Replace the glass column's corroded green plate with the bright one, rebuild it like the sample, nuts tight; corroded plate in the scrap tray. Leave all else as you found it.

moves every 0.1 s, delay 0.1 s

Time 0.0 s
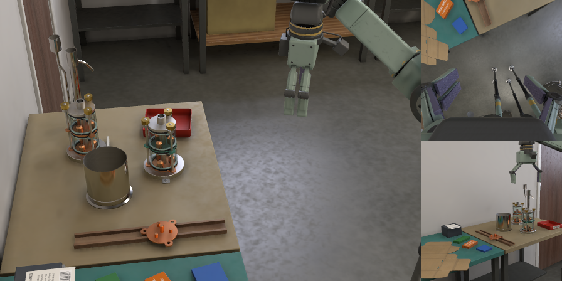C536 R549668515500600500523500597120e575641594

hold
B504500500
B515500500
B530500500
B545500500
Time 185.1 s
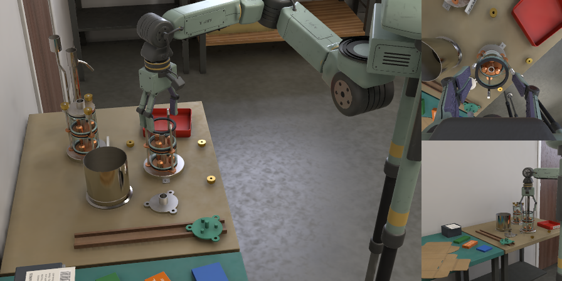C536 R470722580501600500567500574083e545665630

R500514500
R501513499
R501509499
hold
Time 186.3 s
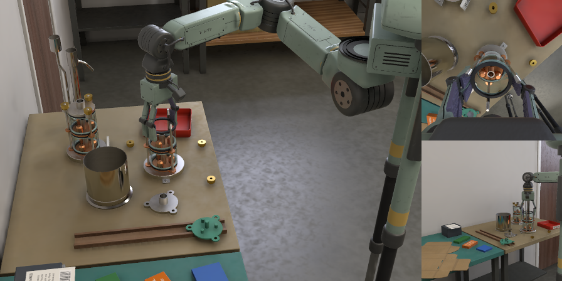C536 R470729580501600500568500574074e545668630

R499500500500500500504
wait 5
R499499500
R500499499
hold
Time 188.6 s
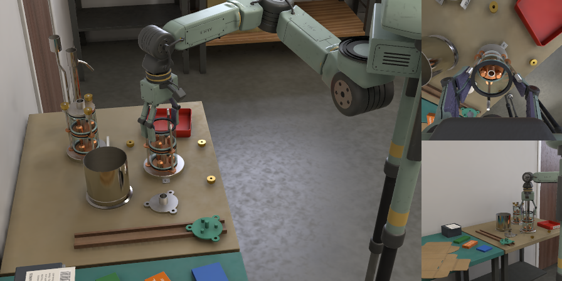C536 R471728579501600500568500574084e545668630

R500488500
R500478500
R500471500
R500473500500499500500
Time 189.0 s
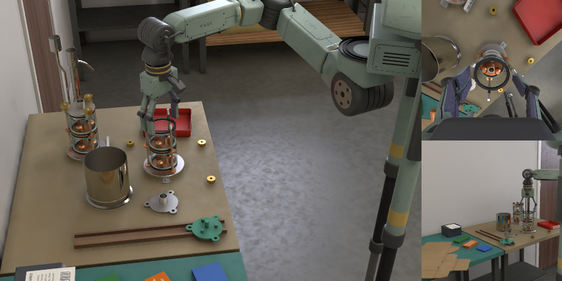C536 R471720579501600500568500574084e546664629

R501480497500498500460
R503484487500495500460
R506486475500491500460
R508492462500489500460
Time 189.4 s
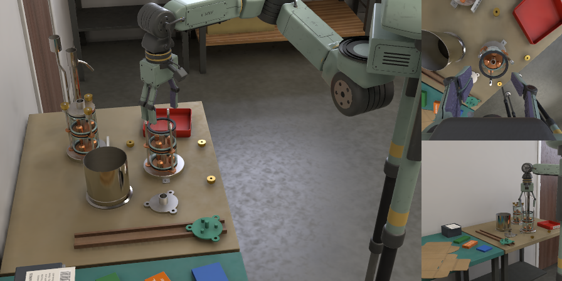C536 R472713575500600500563500577075e545661628

R509497453500488500464
R508500449500488500500
R506500450500488500500
R501500460500491500500
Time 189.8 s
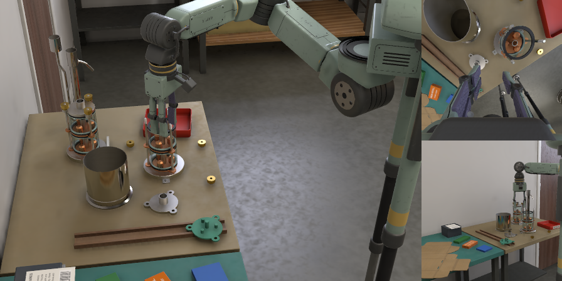C536 R476711553500600500546500589036e536658620

R496501470499493500500
R494510479499493500500
R494520485499492500500
R495534491500490500500
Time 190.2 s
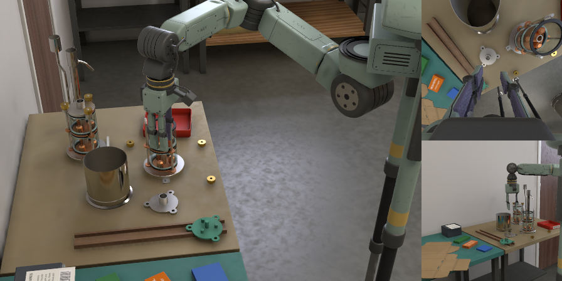C536 R475714543500600500538500593035e530659615

R497544494500488500500
R498550496500487500500
R499549498499488500500
R500543499499490500500
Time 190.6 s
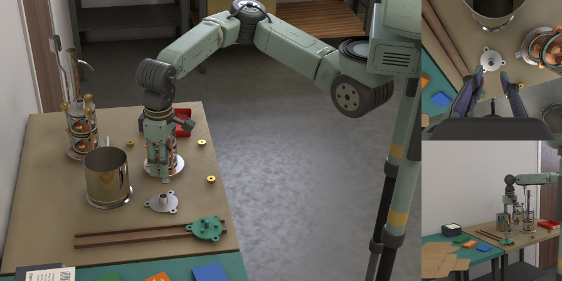C536 R474733541501600500521500598035e526669614

R500534499500492501500
R500522499500495501500
R500514500
R500506501500499500500
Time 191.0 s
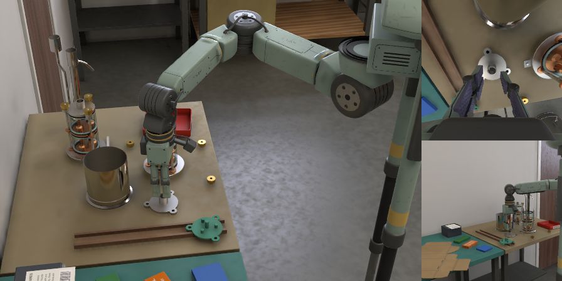C536 R473747540500600500510500599036e525677614

hold
hold
R500503500
R500508501
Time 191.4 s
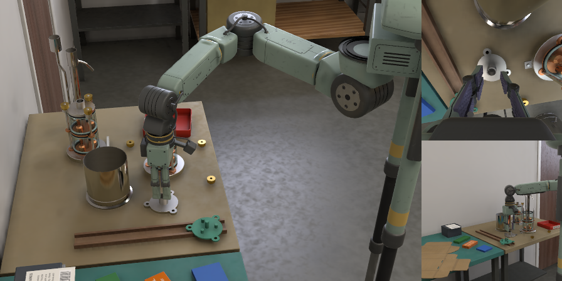C536 R474748540500600500510500600036e525678614

R500512501
R499513500
R499512500
R500510500
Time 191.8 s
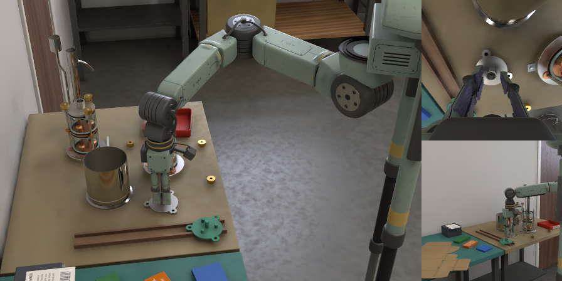C536 R473754541501600500510500600036e524680614

R500505500
hold
R500500500
R500500500500500500479
hold
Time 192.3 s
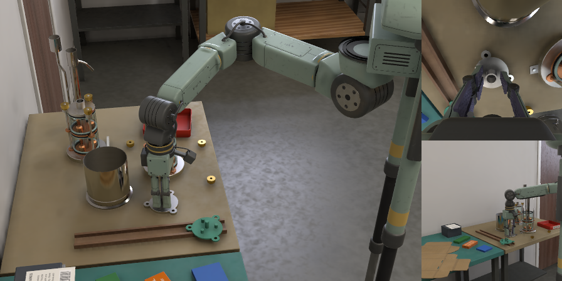C536 R473755541500600500510500600035e524681614

hold
hold
hold
hold
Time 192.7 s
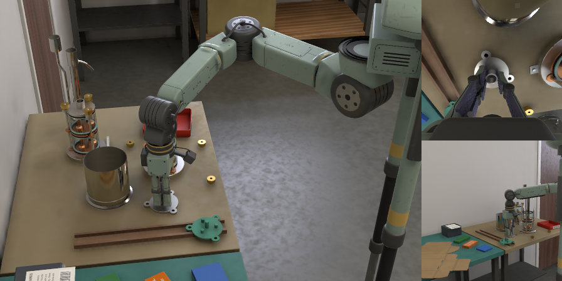C536 R473755541500600500510500600022e524681614

hold
R500500500500500500490
hold
hold
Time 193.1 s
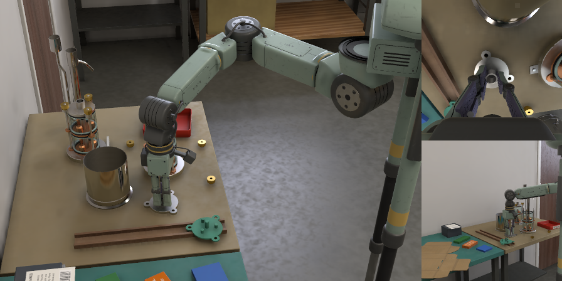C536 R473755541500600500510500600022e524681614

hold
hold
R500494500
R500488500500501500500
R500482500500505500500
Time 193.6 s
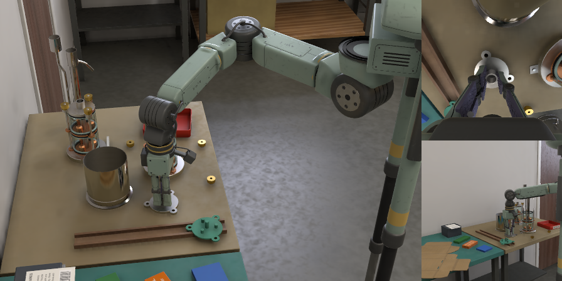C536 R473754541501600500510500600022e524681614

R501476500500510500500
R500467501500519500500
R500458501500528500500
R500450501500536500500
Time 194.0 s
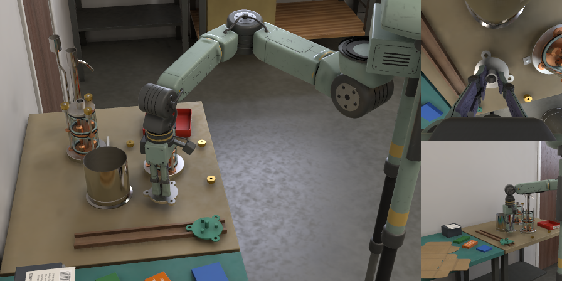C536 R473745541501600500526500597022e525676615

R501446501500539500500
R502446503500541500500
R503448505500541500500
R504457508500535500500
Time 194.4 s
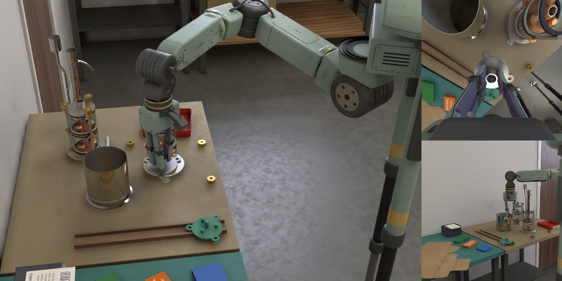C536 R474720542500600499579500562022e529659614

R505468510501529500500
R505484515500522500500
R504494522500520500500
R502499534500525499500e516509518
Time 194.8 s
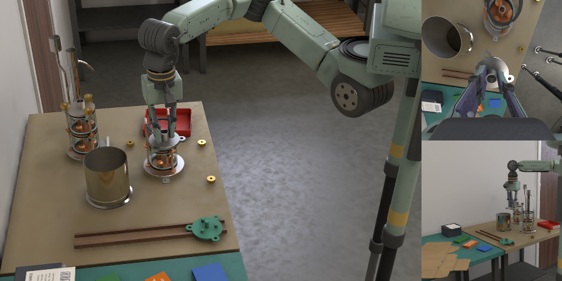C536 R476709546500600500596500528022e534653616

R498499544500531499500e519510520
R493500550500536500500
R491500551501537500500
R491501545501534500500
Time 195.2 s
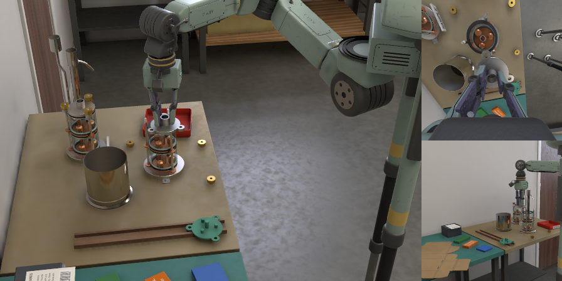C536 R474709564501600499599499484022e542655624

R492504535500529500500
R496507520500520500500
R499508508501510501500
R500505501501503501500
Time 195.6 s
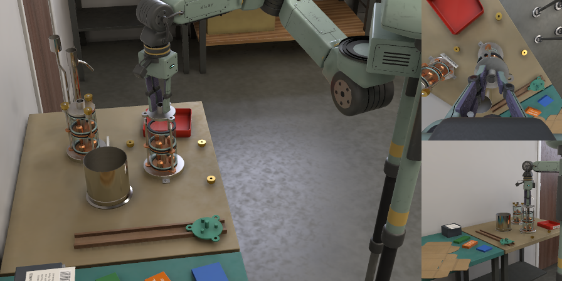C536 R471711579501600499583499444022e547654627

R500500499500501500500
hold
hold
R500501500500499500500
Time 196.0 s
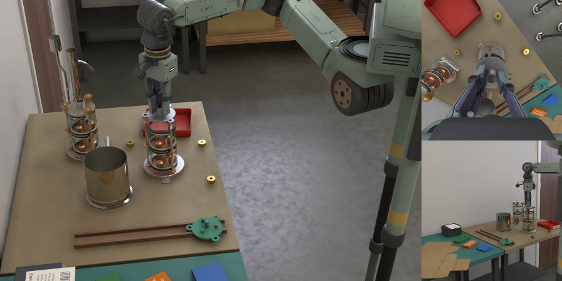C536 R471712579500600500581500441022e547654627

R500504500
R500506500
R500507499
R500509500
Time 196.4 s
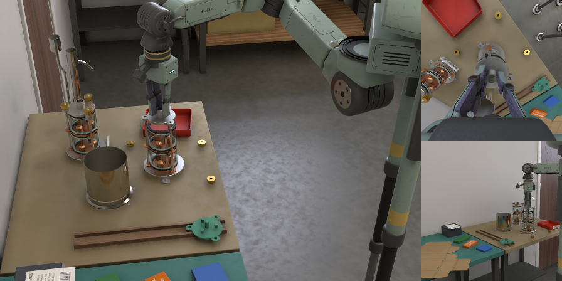C536 R471715579500600500581500442022e547656628

R500511500
R500509500
R500506500
hold
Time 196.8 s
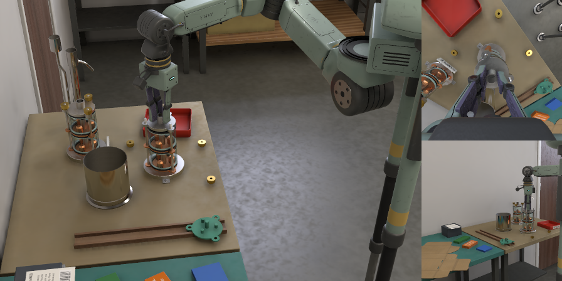C536 R471719579501600500581500442022e547657628

hold
R500502500500500500511
hold
hold
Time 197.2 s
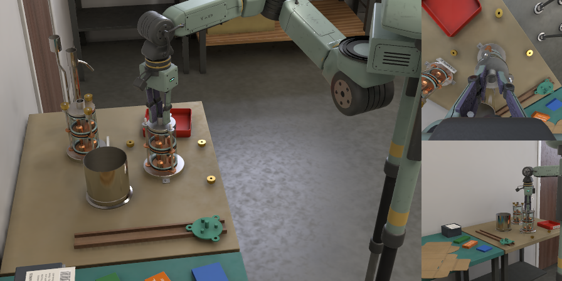C536 R471720579500600500581500442026e547658628

hold
R500496500
R500490500
R501485501
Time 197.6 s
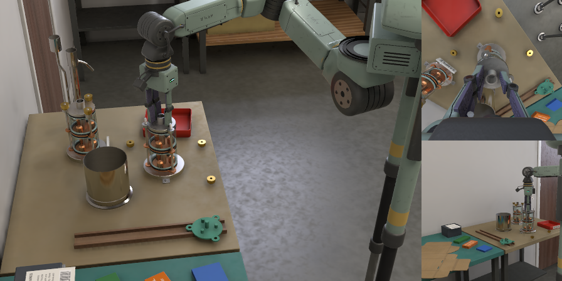C536 R471719579500600500581500442033e547658628

R503482502
R510484509500501500500
R521489521500503500500
R530495530500503500500
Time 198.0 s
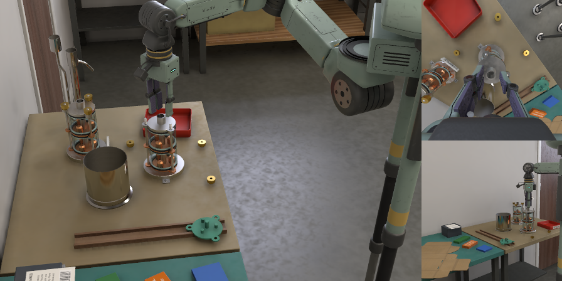C536 R474712582500600500581500441033e553654630

R536499535500503500500
R535504533500504499500
R531510530500504499500
R524523524500504499500
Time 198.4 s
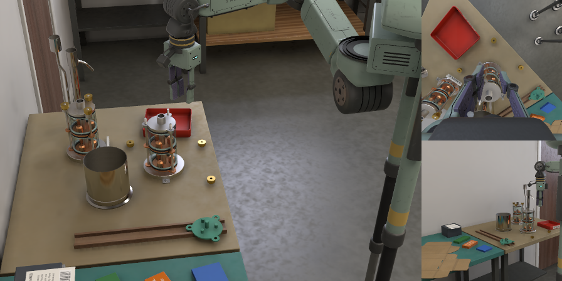C536 R486712595500600500578500437033e567654636

R519538519500504499500
R513548513500504500500
R509552508500504500500
R505552504500504500500
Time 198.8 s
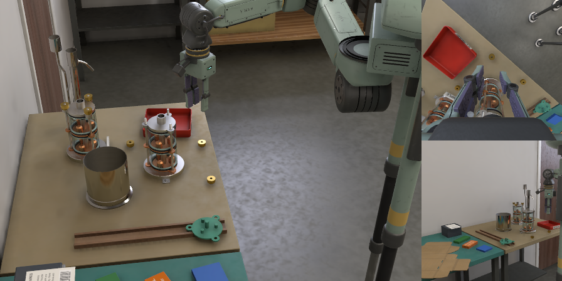C536 R495729605500600500573500432033e578664641

R503549502500504500500
R501538501
R501525500500501500500
R500513500
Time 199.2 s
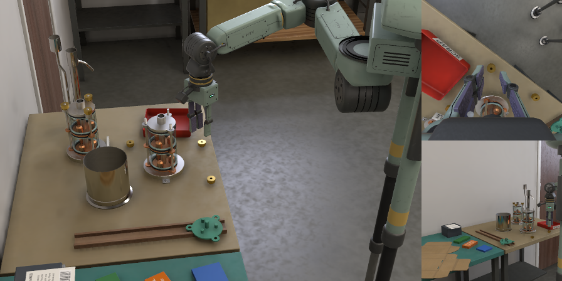C536 R496747605501600499570499429033e577671643

R500505500
hold
hold
R500502500500501500500
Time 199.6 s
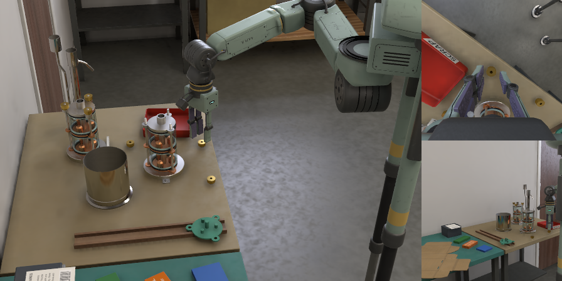C536 R496751606501600500570499429033e577672643

R500506500500502500500
R500510500
R501512500
R501511500
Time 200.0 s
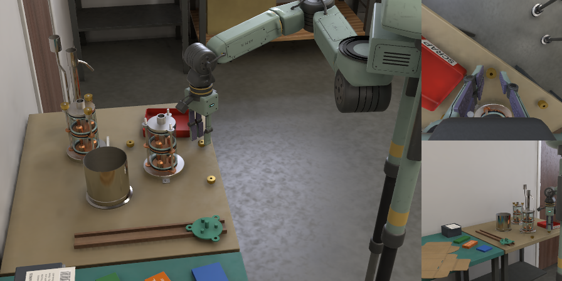C536 R496754606501600499569499427033e576674643

R500508500
R500504500
hold
hold
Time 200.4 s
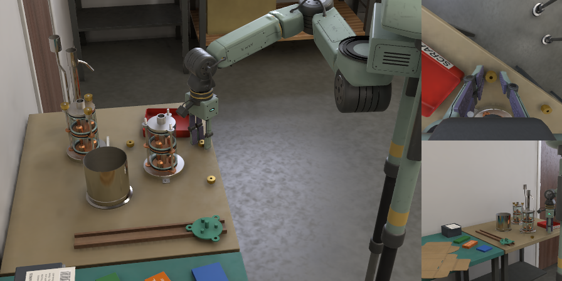C536 R497757606501600500569499427033e576675643

R500500500500501500482
hold
hold
hold
hold
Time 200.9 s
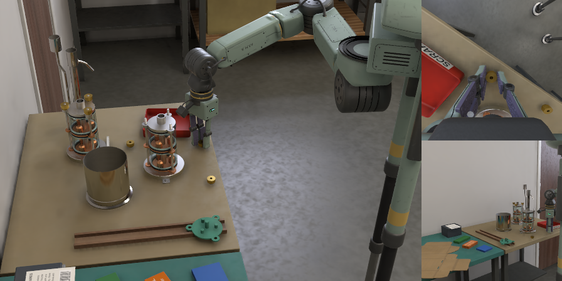C536 R497757606500600500568499427022e576675643

hold
hold
R500500500500500500490
hold
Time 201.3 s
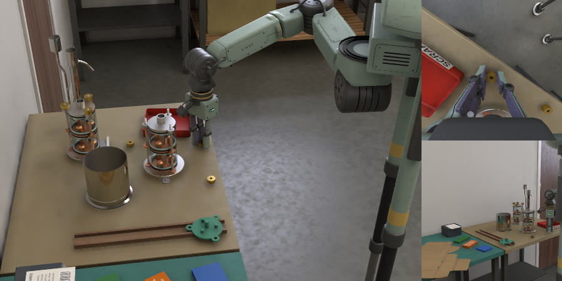C536 R497757606500600500568499427021e576675643

hold
hold
hold
R500494500
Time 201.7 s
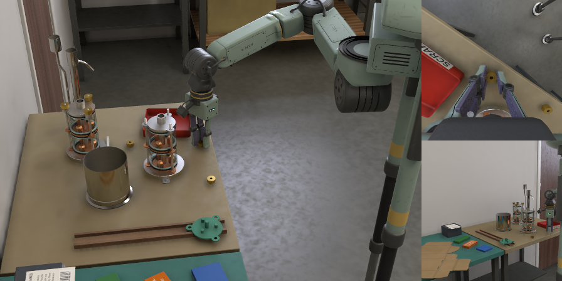C536 R497757606500600500568499427021e576675643

R500486500
R500474500500499500500
R499464499500498500500
R498455499500498500500
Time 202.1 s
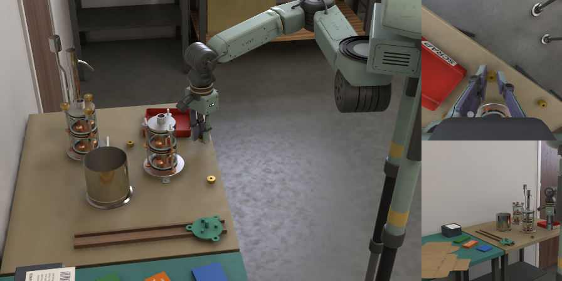C536 R497751606500600500568499427021e577672643

R497448498500498500500
R495446497500497500500
R491447494500497499500
R485451490500497499500
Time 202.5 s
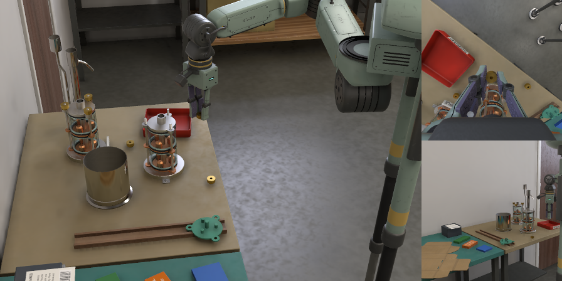C536 R495726604500600500572500430021e577659640

R479458486500497500500
R473473481500498500500
R468488477500498500500
R466499476500498500500
